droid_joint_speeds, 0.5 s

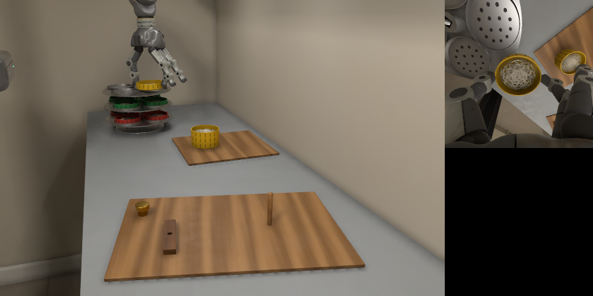R joints -10 34 16 102 -27 53 66, 571 209 216, 1 -1 -100, 68 -73 1, 92, tips 0 -60 176, 30 114 166, 0 55 178, -30 107 169. Torso joints 917. Base. Camera 277 -1125 434, 37 87 -33, 92 -39 -1

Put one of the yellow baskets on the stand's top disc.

[-0.34, -0.06, 0.02, 0.07, 0.01, 0.00, 0.37, 0.49, 0.000, 0.000, 0.000, 0.000, 0.000, 0.000, 0.000, 0.000, 0.000, 0.000, 0.000, 0.000, 0.000, 0.000, 0.000, 0.000]
